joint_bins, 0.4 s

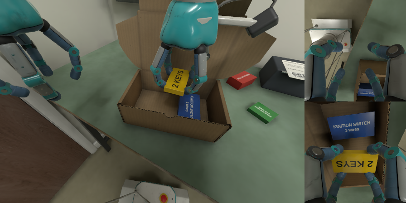R joints 71 22 -68 105 73 -97 -28, 354 -16 923, 1 0 -100, -53 85 -1, 55, tips 0 -35 123, 35 0 123, 0 33 123, -32 0 122. L joints 56 55 -57 142 -102 102 140, 279 203 951, 1 3 -100, 69 72 3, 60, tips 0 37 123, 37 0 123, 0 -37 123, -37 0 123. Torso joints 475. Base. Head 8 48. Camera 155 11 1066, 66 9 -74, 14 -99 0

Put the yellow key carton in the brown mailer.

125 101 112 85 114 148 94 80 128 128 128 128 128 128 128 128 128 128 128 128 128 128 128 128 128 128 128 122 128 128 128 128 128 128 128 128 128 128 128 128 128 128 128 128 128 128
